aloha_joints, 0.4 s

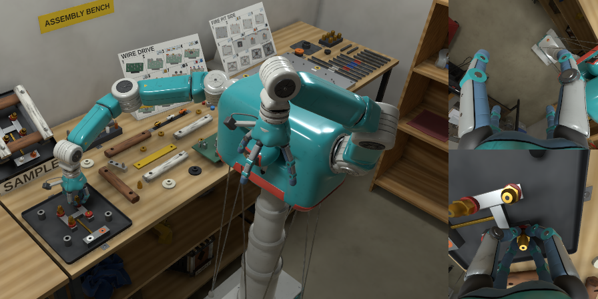R joints 64 60 -75 63 -88 74 -16, 539 -449 47, 0 0 -100, -85 -52 0, 14, tips 0 -14 123, 14 0 123, 0 13 123, -13 0 122. L joints 140 53 -102 58 -47 116 -54, 434 237 576, 1 0 -100, 0 -100 0, 126, tips 0 73 123, 73 0 123, 0 -73 123, -73 0 123. Torso joints 515. Base. Camera 1109 690 1240, -60 -51 -62, -68 73 6
[2.437, 0.927, -1.776, 1.018, -0.813, 2.024, -0.948, 1.00, 0.000, 0.073, 0.123, 0.073, 0.000, 0.123, 0.000, -0.073, 0.123, -0.073, 0.000, 0.123, 1.119, 1.054, -1.305, 1.104, -1.543, 1.285, -0.285, 0.11, 0.000, -0.014, 0.123, 0.014, 0.000, 0.123, 0.000, 0.013, 0.123, -0.013, 0.000, 0.122, 0.515, 0.000, 0.000, 0.000]

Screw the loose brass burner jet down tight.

[2.436, 0.927, -1.776, 1.018, -0.813, 2.024, -0.948, 1.00, 0.000, 0.073, 0.123, 0.073, 0.000, 0.123, 0.000, -0.073, 0.123, -0.073, 0.000, 0.123, 1.117, 1.055, -1.301, 1.101, -1.541, 1.285, 0.582, 0.00, 0.000, 0.008, 0.109, -0.017, 0.000, 0.100, 0.001, -0.017, 0.100, 0.015, 0.000, 0.102, 0.515, 0.000, 0.000, 0.000]
